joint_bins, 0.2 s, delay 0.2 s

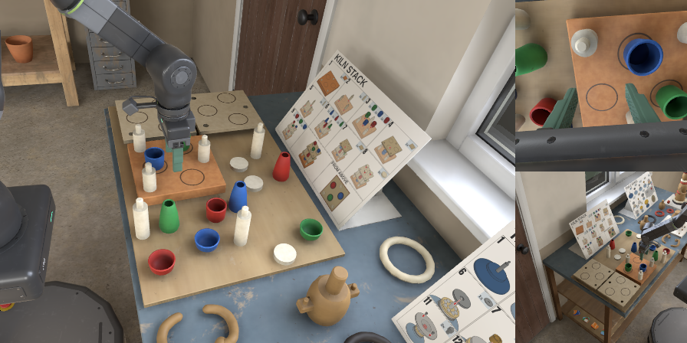R joints -24 30 104 0 47 16, 449 102 116, 0 0 -100, -13 99 0, 61. Torso joints 445. Base. Camera 386 -615 724, 27 70 -66, 96 -25 13

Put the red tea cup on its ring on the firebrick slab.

147 138 115 128 131 109 148 128 128 128 128
